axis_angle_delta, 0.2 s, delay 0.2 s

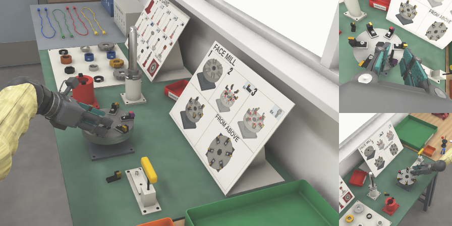R 742 -87 129, 78 17 -61, 22 -98 0, 36. Camera 570 -916 700, 35 76 -54, 92 -39 5

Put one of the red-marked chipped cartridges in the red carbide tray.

position: 0.3 0.0 -0.5; rotation: -0.47 -0.88 0.00 0.5; gripper: 0.0
